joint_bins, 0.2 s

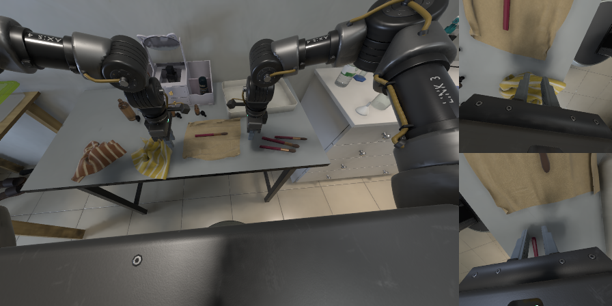R joints 103 17 -112 103 -69 7 94, 507 -128 69, 1 0 -100, 99 -15 1, 26. L joints 109 24 -115 114 -68 9 88, 477 180 98, 1 1 -100, -100 -1 -1, 24. Torso joints 625. Base. Head -5 58. Camera 119 -6 556, 53 -5 -85, -9 -100 0

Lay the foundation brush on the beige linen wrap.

126 154 126 149 128 119 127 60 128 127 128 128 128 128 128 55 128 128 128 128 128 128
